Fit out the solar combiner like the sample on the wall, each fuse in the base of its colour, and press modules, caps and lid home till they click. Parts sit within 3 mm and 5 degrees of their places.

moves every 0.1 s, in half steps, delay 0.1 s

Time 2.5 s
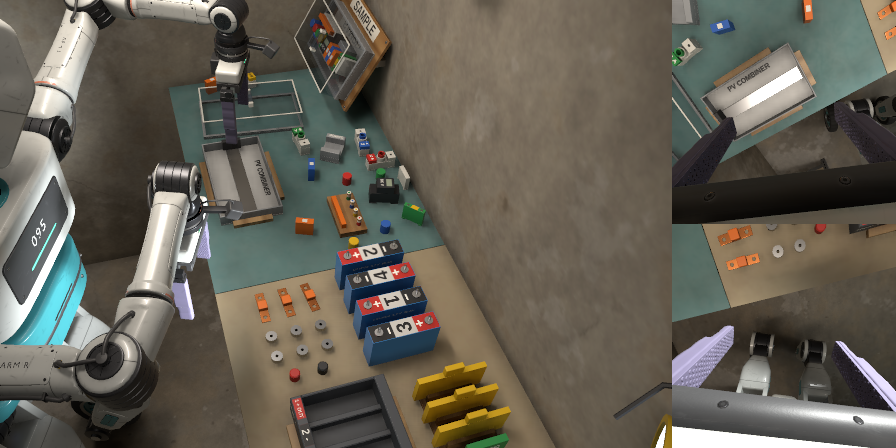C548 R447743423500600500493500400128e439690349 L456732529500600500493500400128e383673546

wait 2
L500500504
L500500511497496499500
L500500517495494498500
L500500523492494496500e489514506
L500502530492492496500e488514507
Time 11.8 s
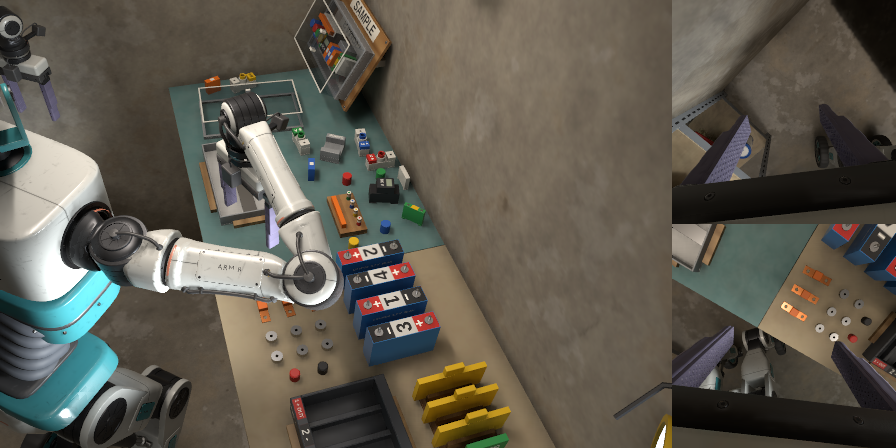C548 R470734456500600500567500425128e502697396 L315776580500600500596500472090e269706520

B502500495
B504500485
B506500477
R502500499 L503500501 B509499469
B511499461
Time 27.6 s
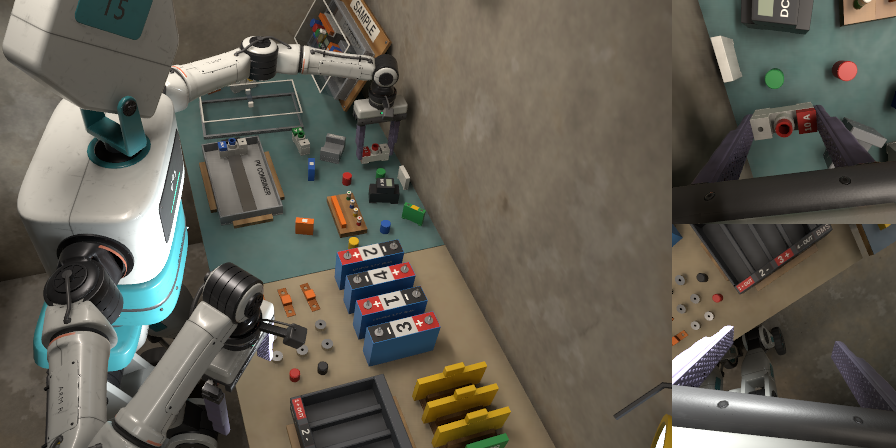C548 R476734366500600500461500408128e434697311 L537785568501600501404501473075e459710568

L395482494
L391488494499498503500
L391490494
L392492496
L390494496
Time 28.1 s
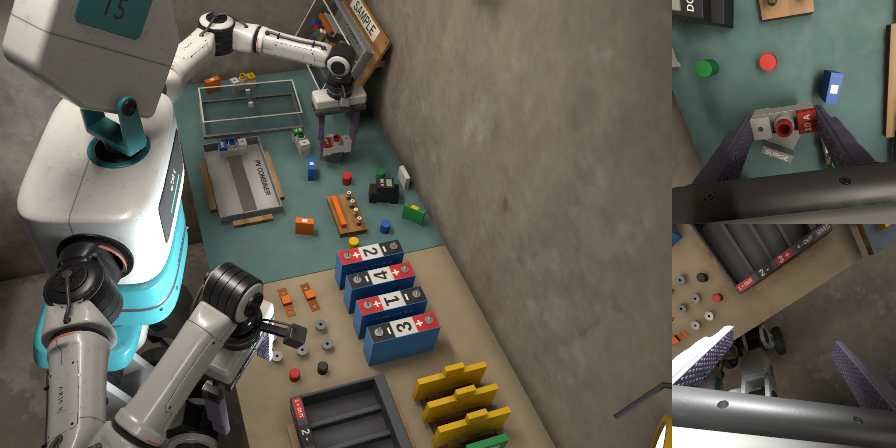C548 R476734366500600500460500408128e434697311 L508780567501600501404501472075e431707582

L389494494
L391494494499498503500
L391492494
L390492496e396476496
L392494496498498501500
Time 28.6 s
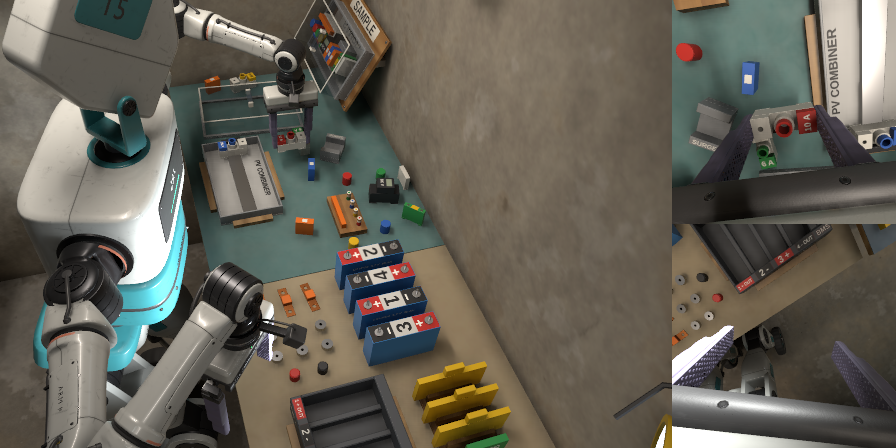C548 R476734366500600500461500408128e434697311 L478778566500600501404501471075e402700584

L391494494
L394496495
L411508497e415480466
L431524498e442488470
L459542498e473494484
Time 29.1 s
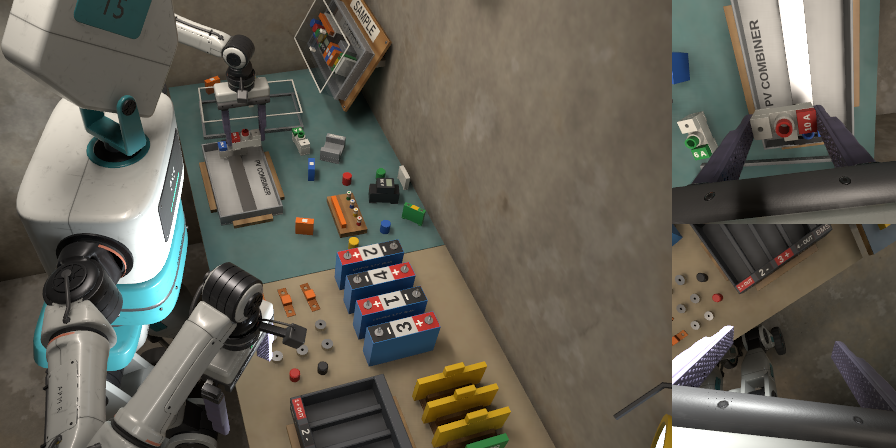C548 R476734366500600500461500408128e434697311 L451779565501600500405501470075e377694576

L482550498
L496540500
L501524502
L501510502
L500502500
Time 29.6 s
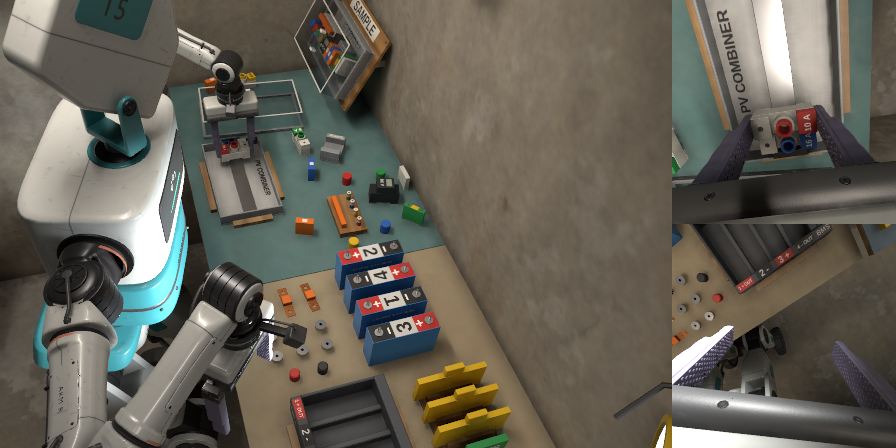C548 R476734366500600500461500408128e435697311 L447788565500600500405500470075e378694576

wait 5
L502498499
hold
hold
hold
L496502501
L495506504
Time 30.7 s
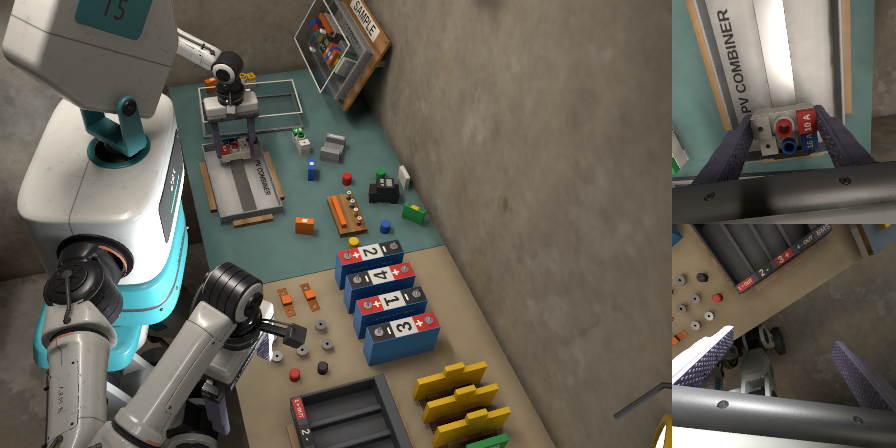C548 R476734366500600500461500408128e435697311 L447788565500600500405500470075e378693576

L495510504
L499516503
L500520500
L500522500
L500528500
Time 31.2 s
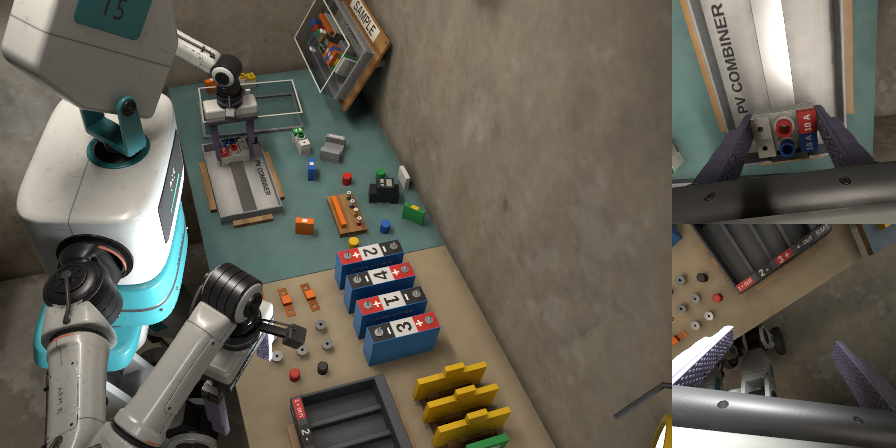C548 R476734366500600500461500408128e435697311 L446791565500600501405500470075e379693576

L497532499
L497530499
L497528499
L497514499
L497500499
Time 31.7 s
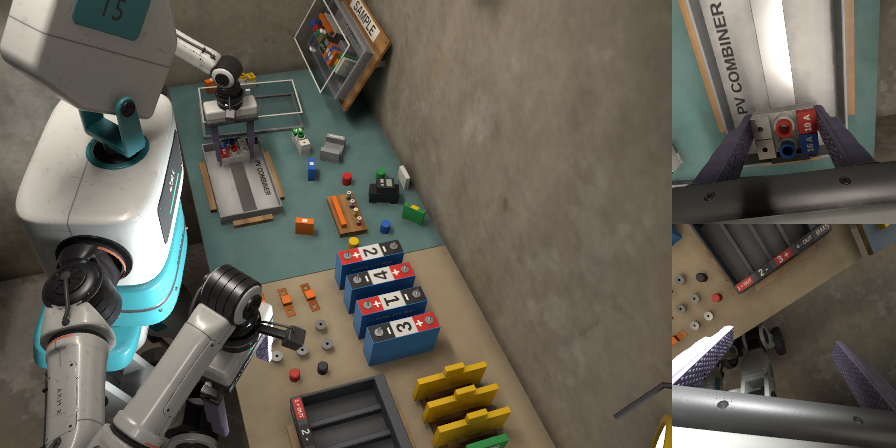C548 R476735366500600500461500408128e434697311 L446792565500600500405500470075e379693576

L499496498
Le500506500
hold
hold
L499496498500500500510
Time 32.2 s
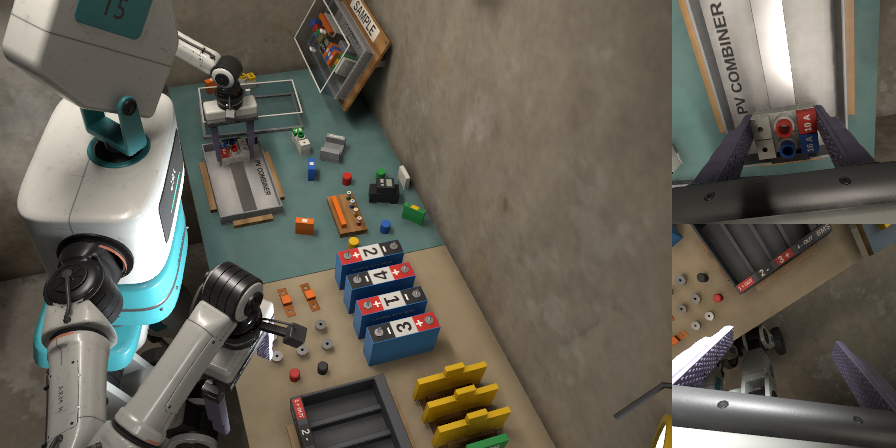C548 R476734366500600500461500408128e435697311 L446792565500600500405500470075e378694576

hold
hold
hold
hold
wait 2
L500488500
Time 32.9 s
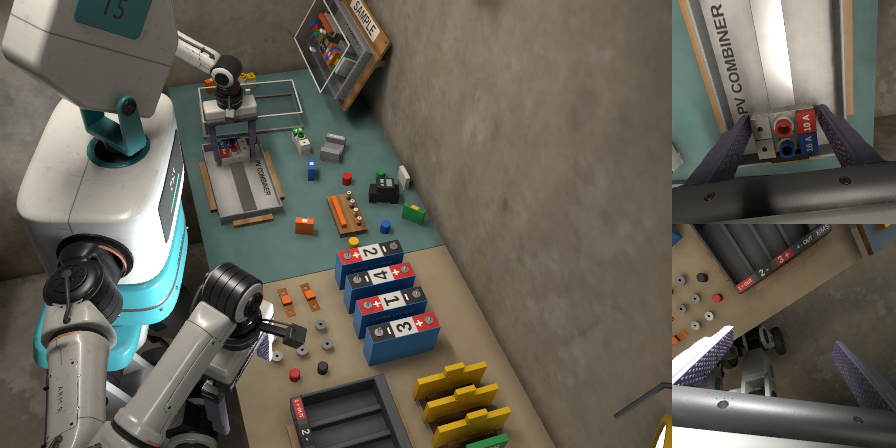C548 R476734366500600500461500408128e434697311 L446791565500600500405500470085e378694576

L501474502
L511458507500510500500
L526450514500526500504
L550460524501550502500
L572476533501570502500e562522530
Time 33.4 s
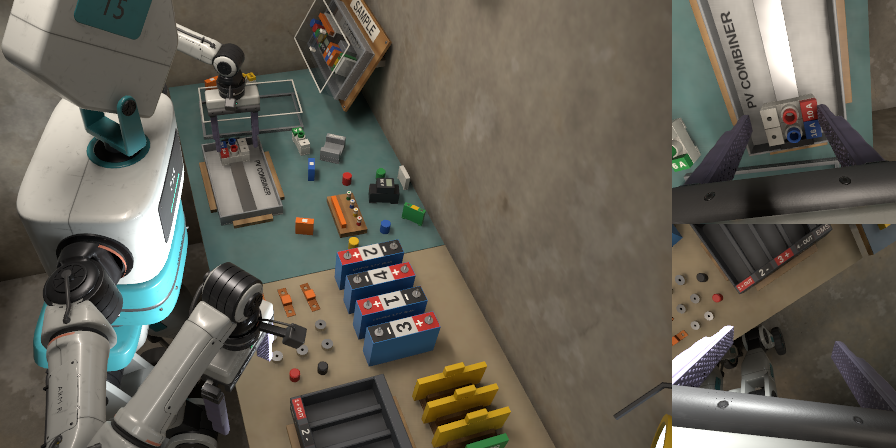C548 R476734366500600500461500408128e434697311 L450781567500600500401501484087e380694577

L585492539498582501500e578524531
L591502543500588500500e581520528
L591508543502590499500e583524522
L593506542502588499500
L586506541502584499500
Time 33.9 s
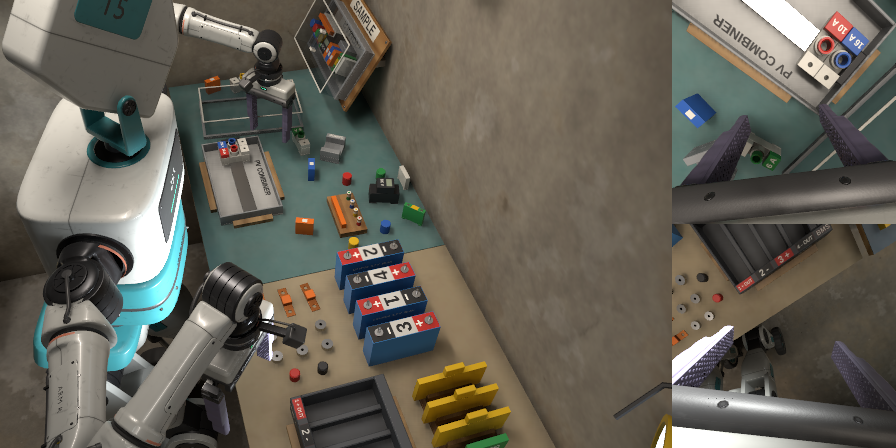C548 R476734366500600500461500408128e434697311 L474780578500600500420500560089e404700584

L575506536502576499500
L555506527501554497500
L532504516501532497500
L514502508502514499500
L503500503
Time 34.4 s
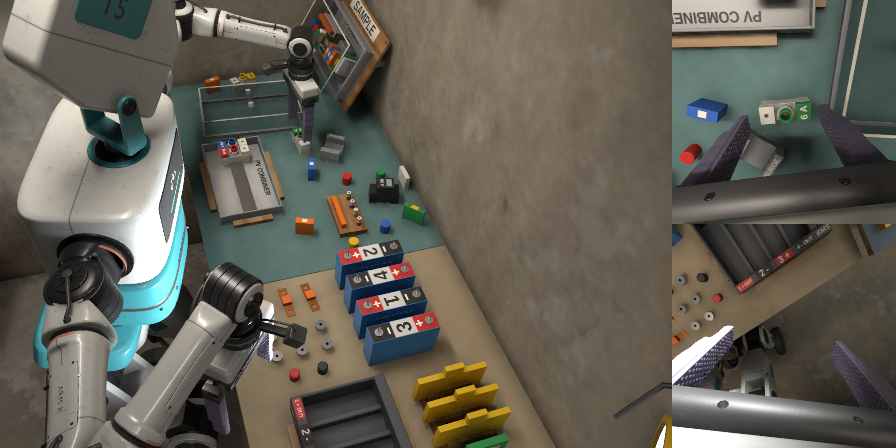C548 R476734366500600500461500408128e434697311 L490782585500600500461500592089e416703584

hold
hold
hold
hold
L498526501500502500500
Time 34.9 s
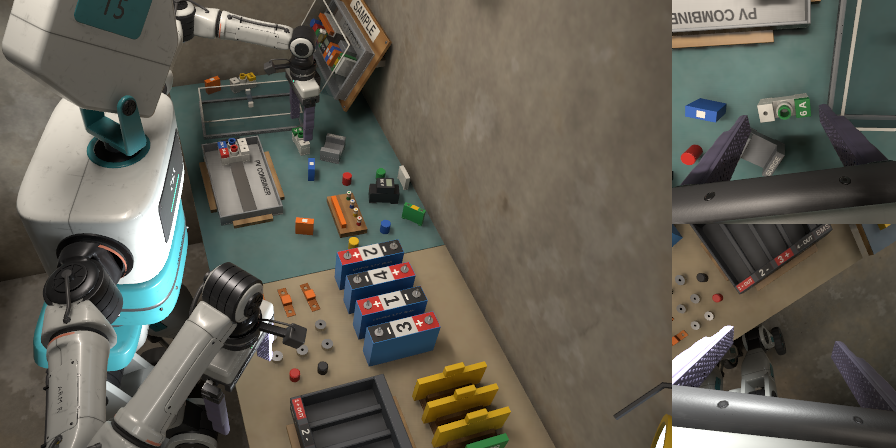C548 R476734366500600500461500408128e434697311 L490782585500600500461500592089e416703584

L498550501
L498554501499502498500
L500546500
L500530500500500500500
L500516500500500500477
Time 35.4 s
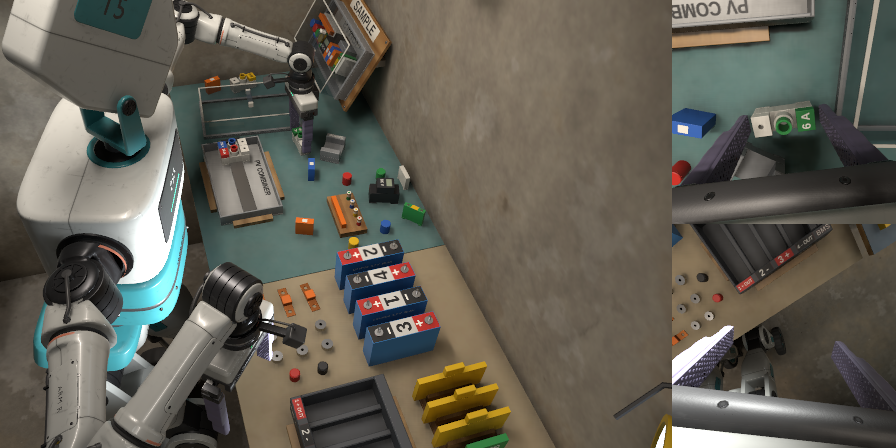C548 R476734366500600500461500408128e434697311 L490794586500600500462500593089e418705584

L500506500
L500502500
hold
hold
hold
